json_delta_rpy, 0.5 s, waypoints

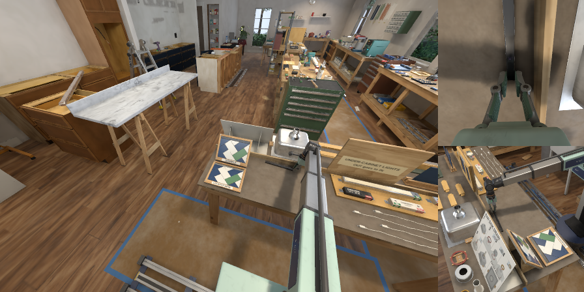R 893 -133 824, 1 14 -99, 100 -9 0, 16. Base. Camera 35 196 1685, 71 23 -66, 31 -95 0

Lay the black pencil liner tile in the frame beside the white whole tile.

{"arm": {"position": {"x": -20.3, "y": -0.2, "z": 0.0}, "rotation": {"roll": 0.0, "pitch": 0.1, "yaw": 0.1}, "grip": 0.00}, "base": {"forward": 0.0, "left": -0.1, "turn_left": 0.0}}
